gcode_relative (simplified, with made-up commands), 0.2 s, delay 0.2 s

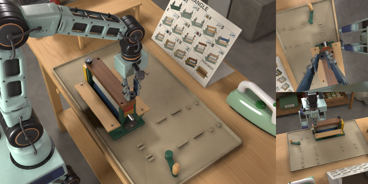R 412 -38 226, 0 0 -100, -100 -3 0, 28. Base. Camera -9 -695 1112, 37 55 -75, 83 -56 0

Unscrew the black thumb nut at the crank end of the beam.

G91 G1 X0.1 Y-0.7 Z0.1 A0.1 B0.3 C22.9 S21.8
